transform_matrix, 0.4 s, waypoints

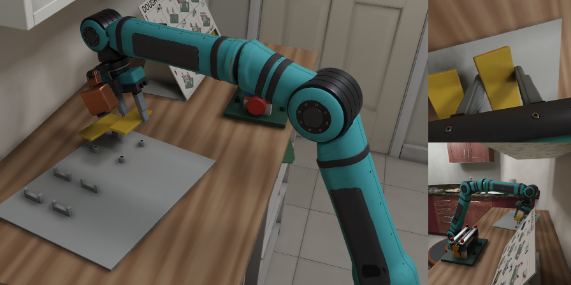R 804 -30 89, -37 -2 -93, -93 -5 37, 45. Camera 91 934 807, 38 -74 -55, -87 -49 6
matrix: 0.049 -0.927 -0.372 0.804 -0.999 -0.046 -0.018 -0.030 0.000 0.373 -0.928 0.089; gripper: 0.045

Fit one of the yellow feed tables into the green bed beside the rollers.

matrix: 0.125 -0.920 -0.372 0.768 -0.992 -0.117 -0.046 -0.182 -0.001 0.375 -0.927 0.115; gripper: 0.035
